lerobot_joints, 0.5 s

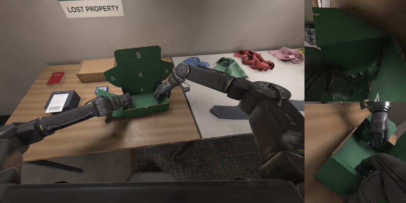R joints 73 32 -89 77 110 -60 -64, 530 -69 35, 0 -2 -100, -14 99 -2, 37, tips 13 15 104, 18 64 105, 3 65 105, -10 65 102, -23 62 92. L joints 46 53 -73 116 21 -43 -16, 524 145 29, 69 24 -68, -23 97 12, 0, tips 13 -33 104, 19 -45 106, 2 -42 105, -10 -41 102, -23 -40 91. Torso joints 692. Base. Head -1 53. Camera 126 0 554, 60 -1 -80, -2 -100 0
{"right_j1.pos": 73.2, "right_j2.pos": 31.5, "right_j3.pos": -88.5, "right_j4.pos": 76.6, "right_j5.pos": 109.9, "right_j6.pos": -59.8, "right_j7.pos": -63.5, "right_grip.pos": 46, "right_thumb_x.pos": 12.7, "right_thumb_y.pos": 15.2, "right_thumb_z.pos": 104.2, "right_index_x.pos": 17.8, "right_index_y.pos": 64.2, "right_index_z.pos": 105.0, "right_middle_x.pos": 3.4, "right_middle_y.pos": 65.0, "right_middle_z.pos": 105.0, "right_ring_x.pos": -10.3, "right_ring_y.pos": 64.6, "right_ring_z.pos": 101.7, "right_little_x.pos": -22.8, "right_little_y.pos": 62.0, "right_little_z.pos": 92.3, "left_j1.pos": 46.2, "left_j2.pos": 52.6, "left_j3.pos": -73.3, "left_j4.pos": 116.1, "left_j5.pos": 20.6, "left_j6.pos": -43.0, "left_j7.pos": -16.1, "left_grip.pos": 0, "left_thumb_x.pos": 13.2, "left_thumb_y.pos": -33.5, "left_thumb_z.pos": 103.9, "left_index_x.pos": 19.0, "left_index_y.pos": -44.7, "left_index_z.pos": 105.8, "left_middle_x.pos": 2.1, "left_middle_y.pos": -42.2, "left_middle_z.pos": 104.8, "left_ring_x.pos": -9.9, "left_ring_y.pos": -40.7, "left_ring_z.pos": 101.7, "left_little_x.pos": -23.0, "left_little_y.pos": -40.4, "left_little_z.pos": 91.2, "t1.pos": 692.2, "forward.pos": 0.0, "left.pos": 0.0, "turn_left.pos": 0.0, "pan.pos": -0.9, "tilt.pos": 53.3}

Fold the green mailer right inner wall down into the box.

{"right_j1.pos": 74.9, "right_j2.pos": 29.0, "right_j3.pos": -90.3, "right_j4.pos": 73.1, "right_j5.pos": 107.5, "right_j6.pos": -62.2, "right_j7.pos": -63.2, "right_grip.pos": 31, "right_thumb_x.pos": 12.7, "right_thumb_y.pos": 23.2, "right_thumb_z.pos": 103.2, "right_index_x.pos": 17.9, "right_index_y.pos": 60.3, "right_index_z.pos": 105.0, "right_middle_x.pos": 3.4, "right_middle_y.pos": 62.9, "right_middle_z.pos": 105.1, "right_ring_x.pos": -10.3, "right_ring_y.pos": 63.0, "right_ring_z.pos": 101.8, "right_little_x.pos": -23.0, "right_little_y.pos": 60.5, "right_little_z.pos": 91.5, "left_j1.pos": 46.2, "left_j2.pos": 52.4, "left_j3.pos": -73.4, "left_j4.pos": 115.7, "left_j5.pos": 20.7, "left_j6.pos": -42.8, "left_j7.pos": -16.3, "left_grip.pos": 0, "left_thumb_x.pos": 15.3, "left_thumb_y.pos": -54.0, "left_thumb_z.pos": 94.5, "left_index_x.pos": 17.3, "left_index_y.pos": -34.7, "left_index_z.pos": 101.7, "left_middle_x.pos": 3.9, "left_middle_y.pos": -34.7, "left_middle_z.pos": 100.7, "left_ring_x.pos": -10.1, "left_ring_y.pos": -39.7, "left_ring_z.pos": 101.1, "left_little_x.pos": -23.1, "left_little_y.pos": -40.5, "left_little_z.pos": 91.2, "t1.pos": 691.9, "forward.pos": 0.0, "left.pos": 0.1, "turn_left.pos": 0.0, "pan.pos": -0.9, "tilt.pos": 53.3}
